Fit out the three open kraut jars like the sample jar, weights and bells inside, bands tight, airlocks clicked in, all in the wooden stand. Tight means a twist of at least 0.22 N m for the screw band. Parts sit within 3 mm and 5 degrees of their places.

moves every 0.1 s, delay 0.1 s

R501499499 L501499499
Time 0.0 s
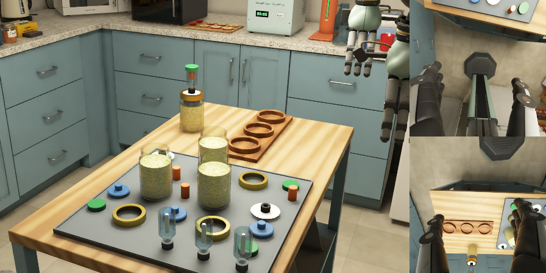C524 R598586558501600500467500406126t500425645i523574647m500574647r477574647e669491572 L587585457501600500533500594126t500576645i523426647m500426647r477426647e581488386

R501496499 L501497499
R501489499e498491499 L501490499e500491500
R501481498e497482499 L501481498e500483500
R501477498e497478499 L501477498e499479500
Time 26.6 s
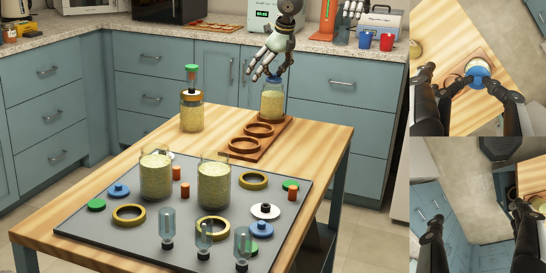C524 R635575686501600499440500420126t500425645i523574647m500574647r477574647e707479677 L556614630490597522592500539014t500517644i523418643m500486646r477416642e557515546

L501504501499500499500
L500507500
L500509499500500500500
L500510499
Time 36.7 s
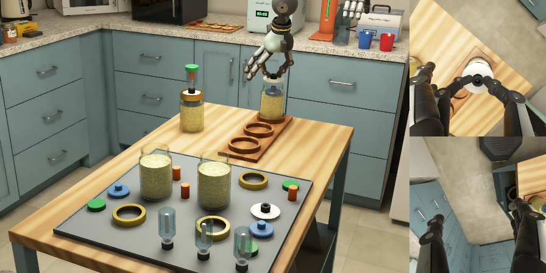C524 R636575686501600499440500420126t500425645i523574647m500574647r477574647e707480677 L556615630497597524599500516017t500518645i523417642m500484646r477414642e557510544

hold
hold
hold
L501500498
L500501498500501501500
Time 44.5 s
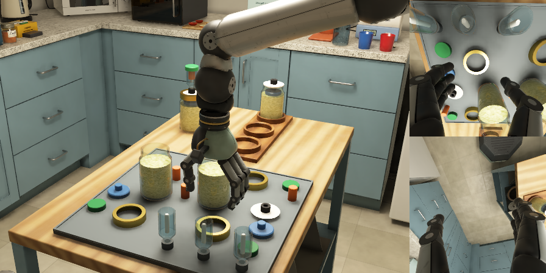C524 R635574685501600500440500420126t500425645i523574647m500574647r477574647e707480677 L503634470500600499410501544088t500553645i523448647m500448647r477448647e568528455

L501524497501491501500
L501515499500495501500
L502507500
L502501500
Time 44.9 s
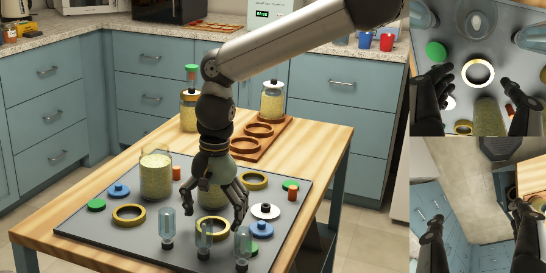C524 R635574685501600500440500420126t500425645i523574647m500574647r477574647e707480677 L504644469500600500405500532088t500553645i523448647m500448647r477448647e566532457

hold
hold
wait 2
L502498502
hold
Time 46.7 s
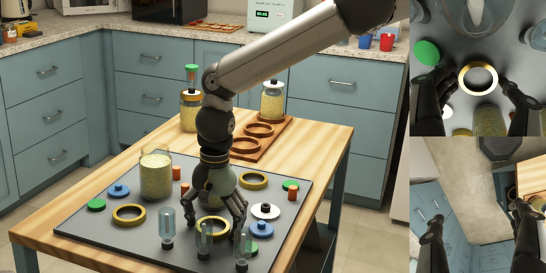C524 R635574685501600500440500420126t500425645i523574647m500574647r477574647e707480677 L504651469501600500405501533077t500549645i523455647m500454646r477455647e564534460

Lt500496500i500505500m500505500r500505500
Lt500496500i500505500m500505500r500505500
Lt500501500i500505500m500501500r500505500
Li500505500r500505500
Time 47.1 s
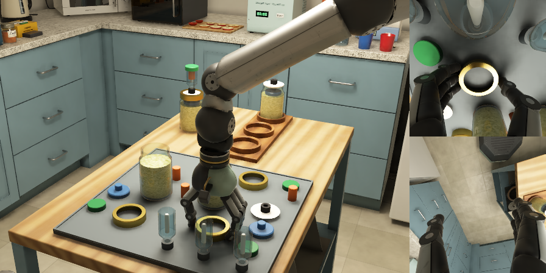C524 R635574685501600500440500420126t500425645i523574647m500574647r477574647e707480677 L504651469500600500405501533071t500547645i523461647m500458646r477461647e564534460

Li500505500r500505500
Li500505500r500505500
Li500505500r500505500
Li500499500r500505500
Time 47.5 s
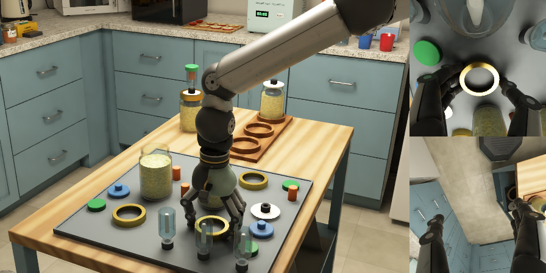C524 R635574685501600500440500420126t500425645i523574647m500574647r477574647e707480677 L504651469500600500405500533073t500549645i523465647m500458646r477466647e564534460

Lr500501500
Lt500489500i500505499m500505500r500503499
L502497500t500479498i500510498m500510499r500508498
L502492500t500472496i500514497m500513498r500513497
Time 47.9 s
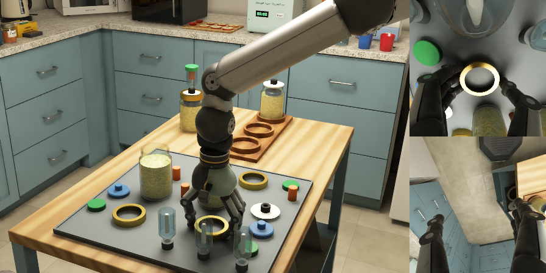C524 R635574685501600500440500420126t500425645i523574647m500574647r477574647e707480677 L504651469500600500405500533070t500547645i523466646m500460646r477467647e564534460

L502485501500498500500m500512499
L502474502500493500500t500474496i500515497m500514498r500515497
L502464504500488500500
L503455510500483500500
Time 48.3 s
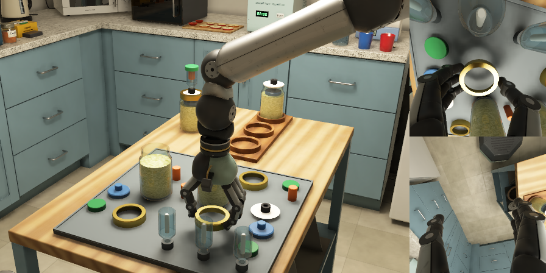C524 R635574685501600500440500420126t500425645i523574647m500574647r477574647e707480677 L504642470500600500403500526068t500546644i523466646m500460646r477468646e566532458

L504449516500481499500
L505448524500479499500
L506452530500479499500
L507462533499482499500
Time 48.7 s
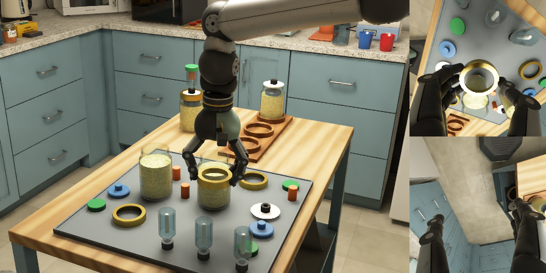C524 R635574685501600500440500420126t500425645i523574647m500574647r477574647e707480677 L505621478500600500400500497068t500546644i523466646m500460646r477468646e570528453

L507471534499484499500
L508476536500484500500
L510482544500482500500
L512488553500480500500
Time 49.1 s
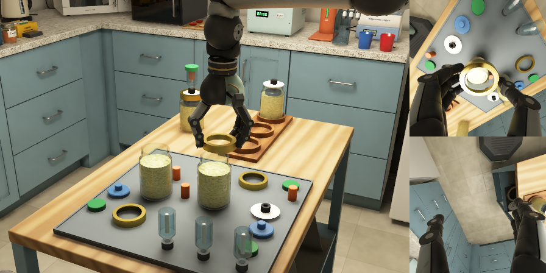C524 R635574685501600500440500420126t500425645i523574647m500574647r477574647e707480677 L508609493500600499404500471068t500546644i523466646m500460646r477468646e568525455

L513494557500479499500e482484527
L514497559500478499500e481482531
L514498558500478500500e482485532
L516500556500479500500e483488534
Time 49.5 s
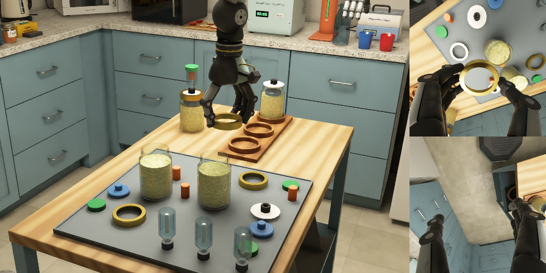C524 R635574685501600500440500420126t500425645i523574647m500574647r477574647e707480677 L513608518500600499418500443068t500546644i523466646m500460646r477468646e562519465

L517499556501479500500e484489536
L518498556501478500500
L518499557501478500500e486490543
L519499557500478500500e488488545
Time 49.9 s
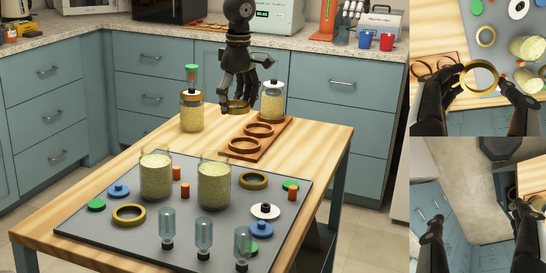C524 R635574685501600500440500420126t500425645i523574647m500574647r477574647e707479677 L520608542500600500440500420068t500546644i523466646m500460646r477468646e555515479

L519498556500478500500e490492546
L520499556501478500500
L521499554501479500500e495495548
L522499555500478500500e498493552
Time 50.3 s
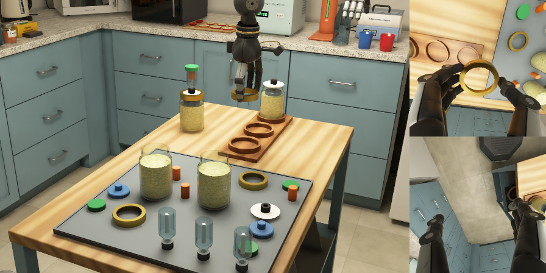C524 R635575686501600500440500420126t500425645i523574647m500574647r477574647e707480677 L528608567501600500469500405068t500546644i523466646m500460646r477468646e551511499

L521498554500478500500e500499551
L523499554500478500500e502505550
L524500553501479501500e507498551
L525501553501479501500e511497553
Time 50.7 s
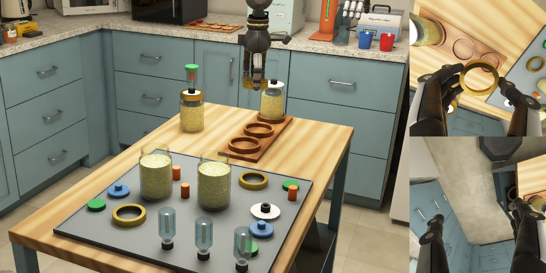C524 R635575686501600500440500420126t500425645i523574647m500574647r477574647e707479677 L537608591501600499501499400068t500546644i523466646m500460646r477468646e551510520

L524500552501479500500
L525502550501479500500
L526504549501479500500e519507551
L524505546500480500500e523504549
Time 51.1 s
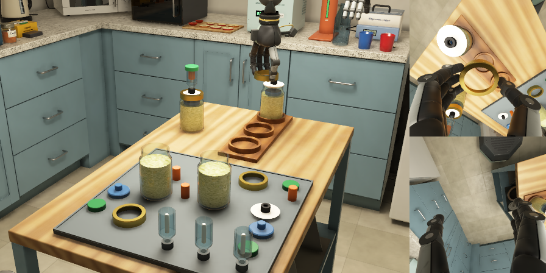C524 R635575686501600500440500420126t500425645i523574647m500574647r477574647e707479677 L548609614500600500532500405068t500546644i523466646m500460646r477468646e556511542

L521506539500483500500e522508542
L517508529501487500500
L510508517501492501500
L504509506501496501500
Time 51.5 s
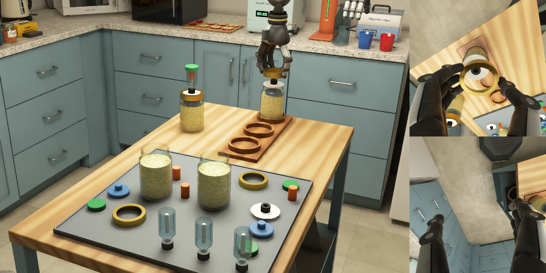C524 R636575686501600499440500420126t500425645i523574647m500574647r477574647e707479677 L556612630501600500553499415068t500546644i523466646m500460646r477468646e564514559

L501505500
hold
hold
L501500499500500500500
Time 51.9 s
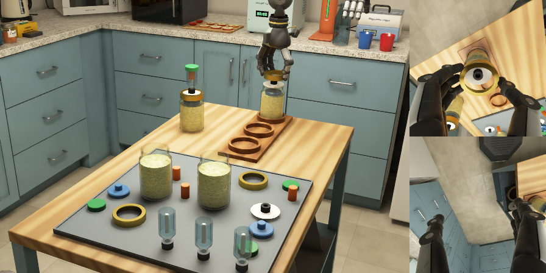C524 R635574686501600500440500420126t500425645i523574647m500574647r477574647e707479677 L557614631500600500555500416068t500546644i523466646m500460646r477468646e565516561

hold
L500499498
hold
hold
